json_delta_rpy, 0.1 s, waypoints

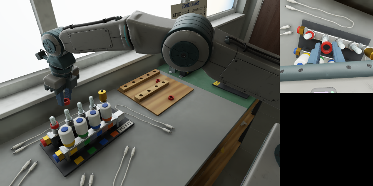R 741 329 180, 20 8 -98, 39 -92 0, 27. Base. Camera 189 502 571, 57 -58 -58, -71 -70 0

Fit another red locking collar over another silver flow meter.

{"arm": {"position": {"x": 1.8, "y": 5.0, "z": -8.8}, "rotation": {"roll": 0.1, "pitch": -0.2, "yaw": 0.2}, "grip": 0.21}}
